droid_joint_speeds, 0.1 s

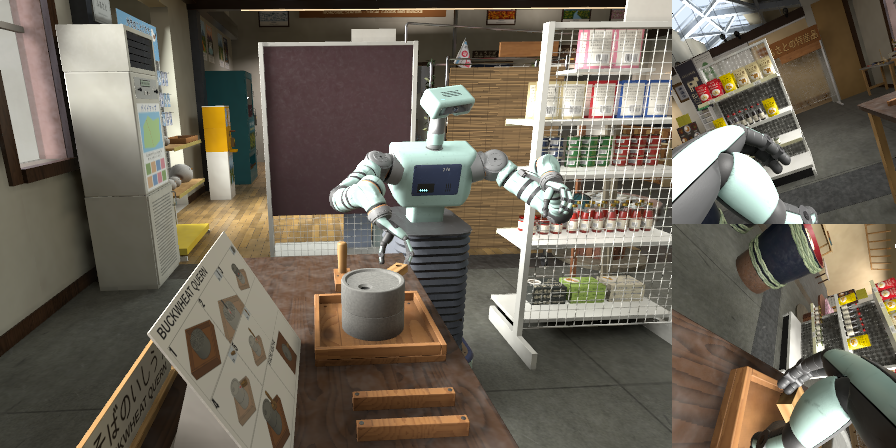R joints 74 49 -26 61 93 -81 -23, 730 -291 115, 27 -20 -94, 59 81 0, 49, tips 12 9 105, 18 70 105, 7 71 105. L joints 52 46 -9 119 59 -95 90, 615 203 204, 44 -37 -82, -90 -25 -37, 47, tips 13 -9 104, 17 -69 105, 3 -69 105. Torso joints 147. Base. Camera 1798 -520 517, -96 7 -26, 8 100 -2

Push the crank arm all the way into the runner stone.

[0.01, 0.00, 0.00, -0.02, 0.01, -0.01, -0.01, 0.40, 0.000, 0.000, 0.000, 0.000, 0.000, 0.000, 0.000, 0.000, 0.000, 0.00, 0.00, 0.00, 0.00, 0.00, 0.00, 0.00, 0.42, 0.000, 0.000, 0.000, 0.000, 0.000, 0.000, 0.000, 0.000, 0.000, 0.000, 0.000, 0.000, 0.00]
